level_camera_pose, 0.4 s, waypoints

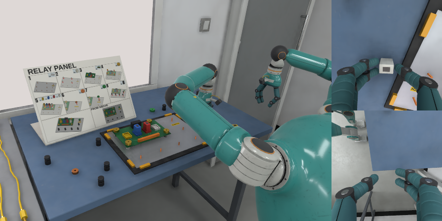R 517 504 1140, -1 100 0, -57 0 82, 34, tips 0 -26 146, 12 25 146, -12 25 147. L 212 591 1081, 0 100 0, -65 0 -76, 31, tips 0 25 145, 12 -24 146, -12 -23 147. Base. Camera 623, 4 46 89, 100 -8 0
R629626535499600500443500582034t500500500i500500500m500500500 L553648520500600500435500424031t500500500i500500500m500500500 B500500500

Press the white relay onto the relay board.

R629626535499600500443500582033t500501499m500499499 L553648520500600500435500424008t500480493i500516495m500516495
